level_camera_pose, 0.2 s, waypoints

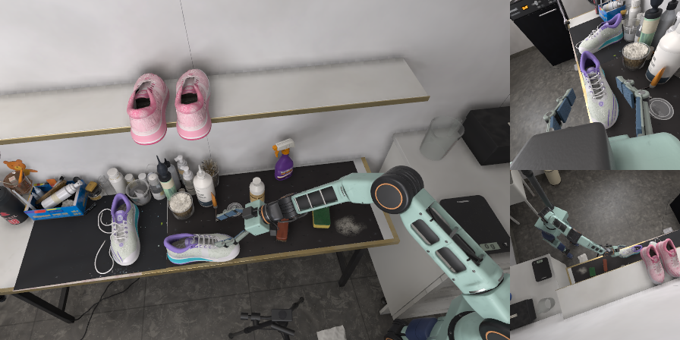R -138 1049 535, -83 56 -1, 0 1 100, 95. Camera 1205, -2 80 60, 100 2 0
R466762384417556499500501600095

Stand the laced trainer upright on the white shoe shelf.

R464768383415552503504501600127
